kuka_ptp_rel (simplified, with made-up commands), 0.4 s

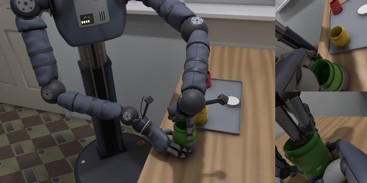R joints 26 2 -61 69 -15 -21 112, 537 176 22, 13 84 -53, 99 -15 0, 74, tips 15 2 125, 24 91 126, 6 92 125, -10 43 56, -22 42 51. L joints 72 16 -89 49 94 -110 -156, 539 180 103, 0 -1 -100, 98 -18 0, 88, tips 15 5 124, 23 -98 126, 6 -98 125, -10 -41 65, -22 -39 59. Torso joints 812. Base. Camera 1180 -167 792, -78 23 -59, 34 94 -8

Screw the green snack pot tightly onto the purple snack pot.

R: PTP_REL {A1 -0.02, A2 0.05, A3 -0.02, A4 0.16, A5 0.01, A6 -0.09, A7 -0.01}
R: GRIP(59.7)
L: PTP_REL {A1 -4.47, A2 9.14, A3 9.70, A4 5.25, A5 10.01, A6 11.94, A7 34.82}
L: GRIP(88.2)
